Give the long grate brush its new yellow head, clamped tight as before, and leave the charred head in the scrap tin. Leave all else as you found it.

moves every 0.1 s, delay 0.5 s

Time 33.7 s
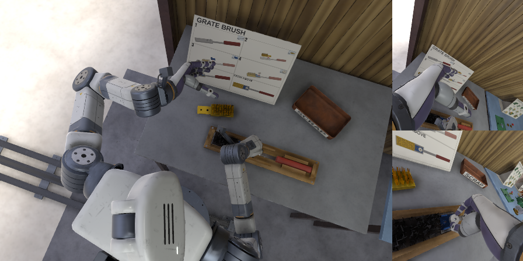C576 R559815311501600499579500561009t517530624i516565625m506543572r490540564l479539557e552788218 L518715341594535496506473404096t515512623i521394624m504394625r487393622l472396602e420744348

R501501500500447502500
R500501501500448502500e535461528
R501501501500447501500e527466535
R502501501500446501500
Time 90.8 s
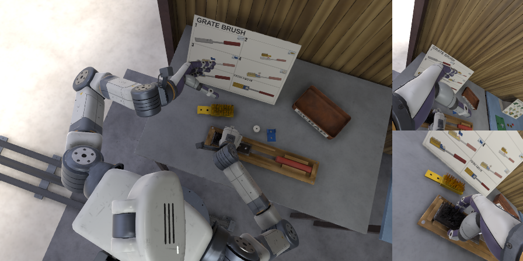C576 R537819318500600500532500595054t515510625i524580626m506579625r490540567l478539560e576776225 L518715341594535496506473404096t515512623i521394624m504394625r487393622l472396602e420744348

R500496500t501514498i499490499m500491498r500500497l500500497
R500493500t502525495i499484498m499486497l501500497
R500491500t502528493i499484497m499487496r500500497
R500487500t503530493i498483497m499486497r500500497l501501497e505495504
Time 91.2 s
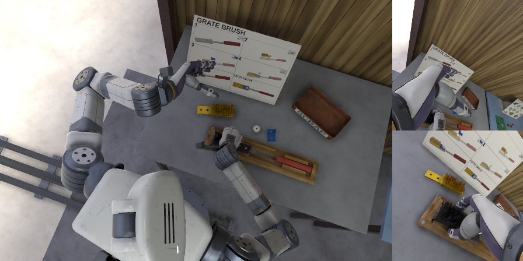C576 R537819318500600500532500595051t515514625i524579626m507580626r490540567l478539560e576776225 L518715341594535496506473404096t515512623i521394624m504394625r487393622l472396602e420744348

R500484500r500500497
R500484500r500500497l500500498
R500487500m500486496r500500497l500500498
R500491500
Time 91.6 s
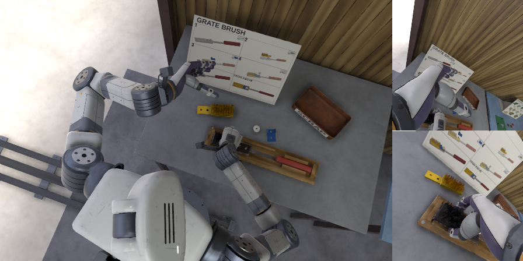C576 R537817318500600500532500595047t515515624i524577626m507578625r490540564l478539558e576776225 L518715341594535496506473404096t515512623i521394624m504394625r487393622l472396602e420744348

R500495500r500501497l500501498
hold
hold
Rr500501499l500501499
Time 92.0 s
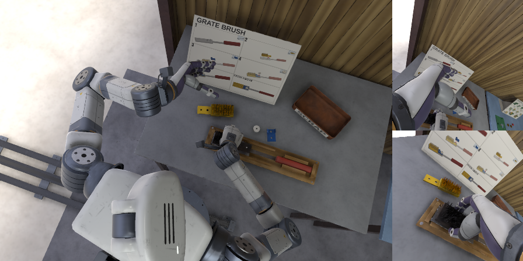C576 R537812318500600500532500595046t515516625i523577626m506577625r490540561l479540555e578774227 L518715341594535496506473404096t515512623i521394624m504394625r487393622l472396602e420744348

hold
hold
Rt502530492r499501499l500500499
R500498500
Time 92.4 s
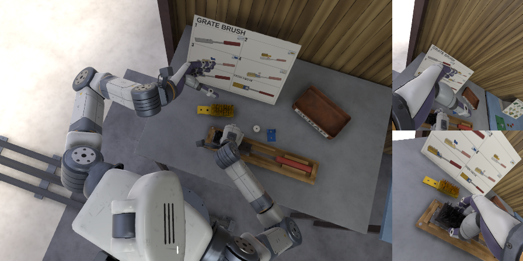C576 R537809318500600500532500595046t515516625i523577626m506577625r490541557l478541552e578774228 L518715341594535496506473404096t515512623i521394624m504394625r487393622l472396602e420744348

R501488500
R505478502500501501500
R520477508500503500500
R537482514500505500500
R551490519500506500500
R556497520499507500500e518484501
R557500521500507500500e516485503
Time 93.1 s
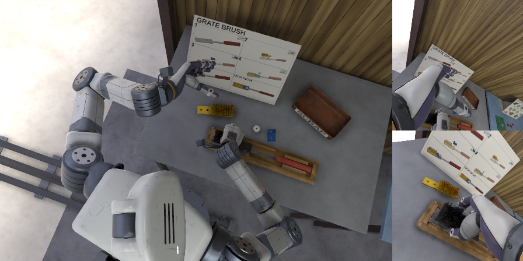C576 R537806318500600500532500595046t515516624i523577626m506577625r489542556l478542551e579774228 L518715341594535496506473404096t515512623i521394624m504394625r487393622l472396602e420744348

R557499521500508500500e514486504
R556500520500508500500
R556499520500507500500
R557500521501507500500
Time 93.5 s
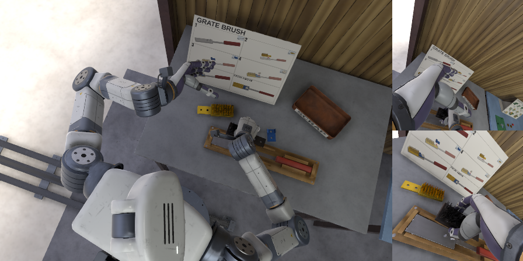C576 R553800324500600500539500592046t515516624i523577626m506577625r489542556l478542551e583769230 L518715341594535496506473404096t515512623i521394624m504394625r487393622l472396602e420744348

R556499521501508499500
R556500521501508499500
R555499521500507500500
R557499521500507500500
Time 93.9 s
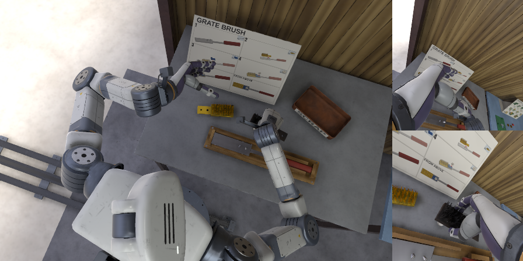C576 R576800332499600499549501587046t515516624i523577626m506577625r489542556l478542551e589764232 L518715341594535496506473404096t515512623i521394624m504394625r487393622l472396602e420744348

R556499521500507499500
R555500521501508499500
R555501521501508499500
R549508519500507499500
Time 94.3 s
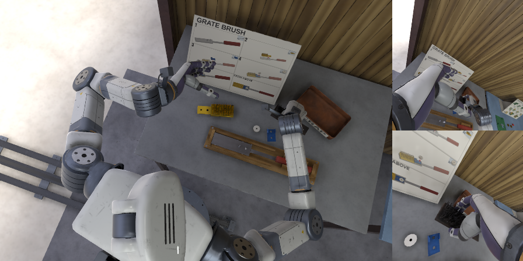C576 R599801341499600500557501582046t515516624i523577626m506577625r489542556l478542551e591760237 L518715341594535496506473404096t515512623i521394624m504394625r487393622l472396602e420744348

R539515515500505499500
R523520509
R509521504
R501514501
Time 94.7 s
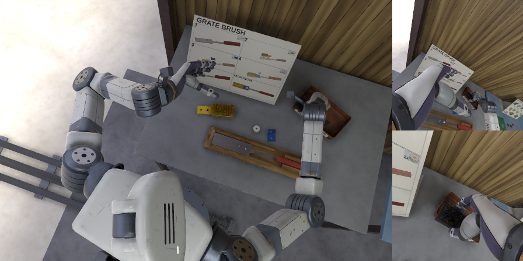C576 R622801350499600500566501575046t515516624i523577626m506577625r489542556l478542551e591754248 L518715341594535496506473404096t515512623i521394624m504394625r487393622l472396602e420744348

R499506500
hold
hold
R500500500500501500500
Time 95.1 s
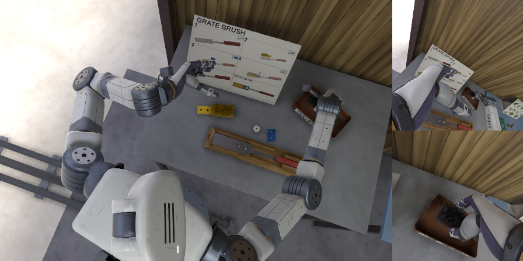C576 R636807355499600499570501571046t515516624i523577626m506577625r489542556l478542551e588748261 L518715341594535496506473404096t515512623i521394624m504394625r487393622l472396602e420744348

hold
hold
R500499500
hold
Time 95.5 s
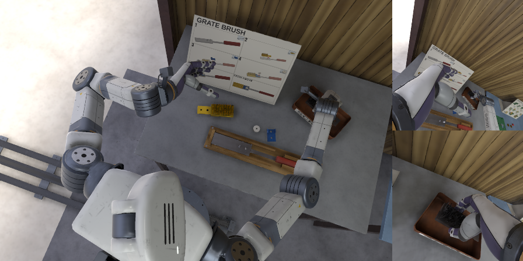C576 R636810355500600500570500572046t515516624i523577626m506577625r489542556l478542551e587748262 L518715341594535496506473404096t515512623i521394624m504394625r487393622l472396602e420744348

R500503500
R501509500
R501516500
R500519500
R499519500
R500517500
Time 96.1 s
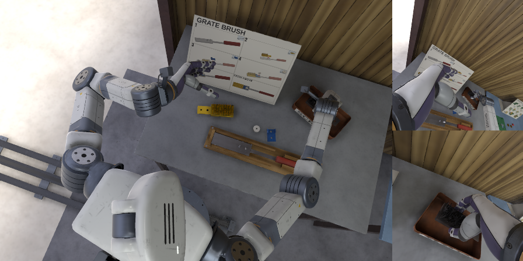C576 R636810355499600500570500571046t515516624i523577626m506577625r489542556l478542551e587748262 L518715341594535496506473404096t515512623i521394624m504394625r487393622l472396602e420744348

R500513500
R500510500
R499507500
R499503500
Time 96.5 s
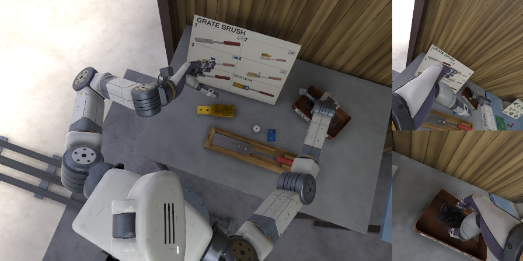C576 R636816355499600500570501571046t515516624i523577626m506577625r489542556l478542551e584749265 L518715341594535496506473404096t515512623i521394624m504394625r487393622l472396602e420744348

R500501499500500499500
hold
hold
hold
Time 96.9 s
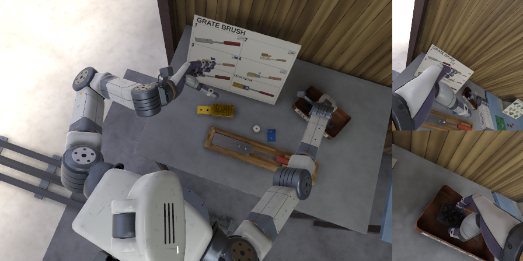C576 R636822355499600500570501571046t515516624i523577626m506577625r489542556l478542551e582748268 L518715341594535496506473404096t515512623i521394624m504394625r487393622l472396602e420744348

hold
hold
R501501499
hold
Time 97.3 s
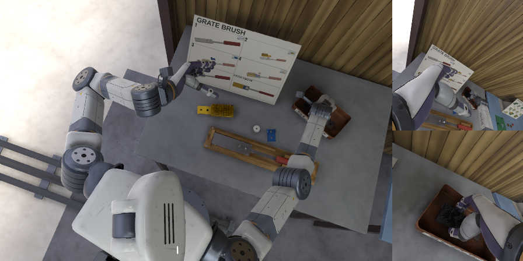C576 R636822355500600500570500571046t515516624i523577626m506577625r489542556l478542551e581748268 L518715341594535496506473404096t515512623i521394624m504394625r487393622l472396602e420744348

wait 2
Rt501515498i500492499m500493499
R500500500t500501500i500500501m500499500
R500499500t500498500i500502500m500502500
R500497500t500496500i499504500m500504500
R500488500t500491499i500510499m500510499r500499502l500499501
R500476500t500490500i500510500m500510500r500498506l501497503
R500465500t500494500i500506500m500506500r500500505l501498505e517497483
R498460500501499500500t500499500r500500503
R490460500506498498500r500500502
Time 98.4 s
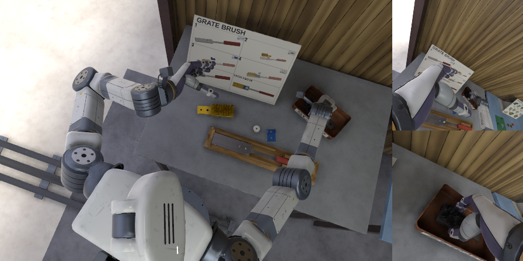C576 R636822355500600500570500571050t515514624i524578626m506578626r489542556l478542551e581748268 L518715341594535496506473404096t515512623i521394624m504394625r487393622l472396602e420744348

R479466498511496494500r500500502l500501503
R465477496518493489500
R453487495524491485500r500500502l501500502
R445495494527489483500r500500502l501500501
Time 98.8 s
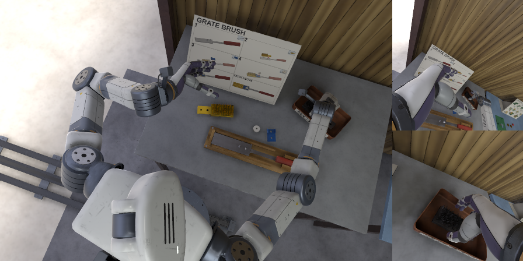C576 R636814355500600500570500571069t515504624i523588626m506588625r490541561l478539554e585749263 L518715341594535496506473404096t515512623i521394624m504394625r487393622l472396602e419744348

R441496496528488482500
R440497496525489483500r500500501l500499501
R438499497521489485500r500499501
R439499498516489489500
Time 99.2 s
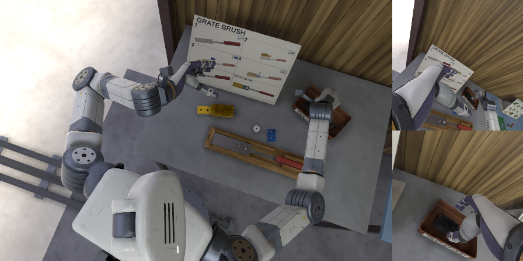C576 R629799355509599515566483573068t515505624i523589626m506588625r490541563l478540558e591754248 L518715341594535496506472404096t515512623i521394624m504394625r487393622l472396602e419744348

R440500498510489492500e465523485
R441501499502489496500e486509492
R441502501494488499500
R442502502486489501500
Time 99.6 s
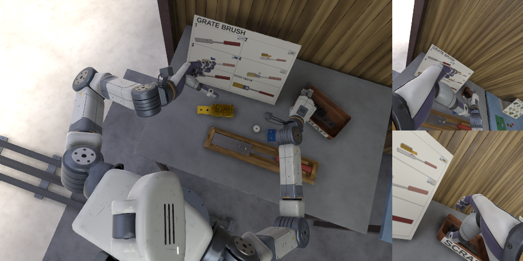C576 R607796354526582551546443568068t515505624i523588626m506588625r490541565l479540559e582771229 L518715341594535496506473404096t515512623i521394624m504394625r487393622l472396602e419744348

R443503503479489502500
R444504503472489504500
R445505504468489506500
R446506504466489507500
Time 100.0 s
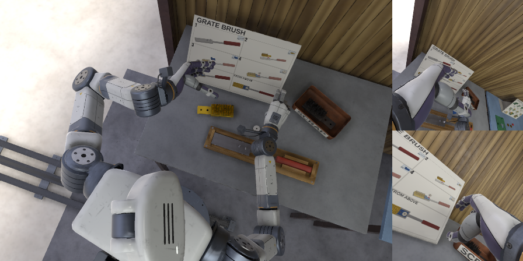C576 R582795353526570566528429565068t515505624i523588626m506588625r490540566l478539559e568781223 L518715341594535496506473404096t515512623i521394624m504394625r487393622l472396602e420744348

R447508504466489508500
R459515503473491506500e490485545
R473523502482493505500
R488528500491497503500
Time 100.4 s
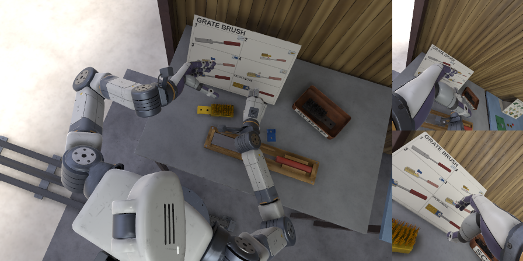C576 R556797353514589544517455587068t515505624i523588626m506588625r490540566l478539559e577773237 L518715341594535496506473404096t515512623i521394624m504394625r487393622l472396602e420744348

R496524500
R500516499
R500507500
hold
